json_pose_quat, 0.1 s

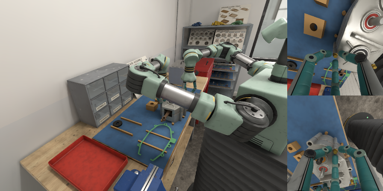R 445 -56 132, 0 0 -100, -88 48 0, 21, tips 0 -18 147, 16 9 146, -16 9 147. L 489 138 132, 0 0 -100, -34 -94 0, 21, tips 0 19 147, 16 -9 146, -16 -9 147. Base. Camera -47 655 567, 72 -51 -47, -60 -80 -6
{"right": {"position": [0.445, -0.056, 0.132], "rotation": [0.000, 0.512, -0.859, -0.002], "gripper": 0.021, "thumb": [0.000, -0.018, 0.147], "index": [0.016, 0.009, 0.146], "middle": [-0.016, 0.009, 0.147]}, "left": {"position": [0.489, 0.138, 0.132], "rotation": [0.001, 0.985, -0.171, 0.000], "gripper": 0.021, "thumb": [0.000, 0.019, 0.147], "index": [0.016, -0.009, 0.146], "middle": [-0.016, -0.009, 0.147]}, "base": [0.000, 0.000, 0.000]}

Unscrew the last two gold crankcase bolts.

{"right": {"position": [0.446, -0.057, 0.132], "rotation": [0.000, 0.208, -0.978, -0.002]}, "left": {"rotation": [0.002, 0.877, -0.481, -0.001], "index": [0.017, -0.010, 0.147], "middle": [-0.015, -0.008, 0.147]}}
